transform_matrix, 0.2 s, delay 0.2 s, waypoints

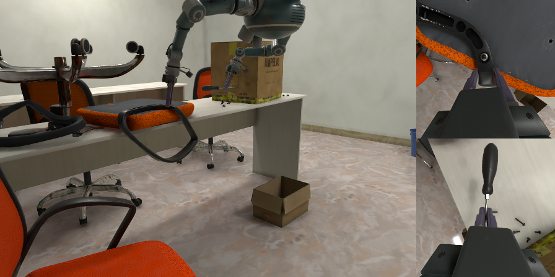R 383 -50 866, 17 38 -91, 91 -41 0, 5. L 240 466 846, 12 13 -99, 70 -72 -1, 37. Camera -1031 1351 1075, 72 -64 -25, -67 -74 -1
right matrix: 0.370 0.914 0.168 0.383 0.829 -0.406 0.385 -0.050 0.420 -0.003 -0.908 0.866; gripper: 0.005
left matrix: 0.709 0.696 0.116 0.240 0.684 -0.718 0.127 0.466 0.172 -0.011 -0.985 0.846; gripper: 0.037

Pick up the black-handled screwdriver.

right matrix: 0.367 0.913 0.175 0.383 0.830 -0.407 0.382 -0.052 0.420 0.005 -0.907 0.867; gripper: 0.000
left matrix: 0.708 0.696 0.115 0.234 0.687 -0.718 0.113 0.437 0.161 -0.001 -0.987 0.846; gripper: 0.028
